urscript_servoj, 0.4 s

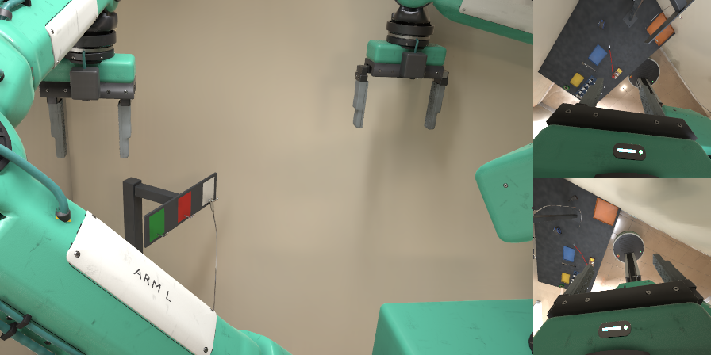R joints 144 8 -107 72 142 -100 61, 502 28 1654, 0 0 -100, 0 -100 0, 110. L joints 10 135 9 95 137 -102 12, 403 481 1637, 2 0 -100, 2 -100 0, 69. Torso joints 904. Camera -308 372 1898, 91 -16 -39, -15 -99 7
servoj([2.5075, 0.1351, -1.8644, 1.2588, 2.4863, -1.7507, 1.0680]) # right
rq_move(0) # right
servoj([0.1808, 2.3615, 0.1610, 1.6593, 2.3978, -1.7721, 0.2014]) # left
rq_move(96) # left
set_torso([0.904])

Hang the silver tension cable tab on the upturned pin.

servoj([2.5069, 0.1359, -1.8649, 1.2575, 2.4857, -1.7517, 1.0663]) # right
servoj([0.3678, 2.3048, 0.0440, 2.0075, 2.3253, -1.5120, 0.4919]) # left
rq_move(198) # left
